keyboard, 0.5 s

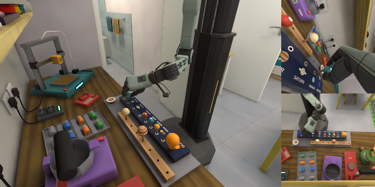R -77 425 711, -45 76 46, -88 -31 -35, 11, tips 20 34 149, 21 77 150, 8 53 81, -13 49 73. Camera 520, -1 51 86, 100 2 0

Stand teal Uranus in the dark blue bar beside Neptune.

> f7 x11
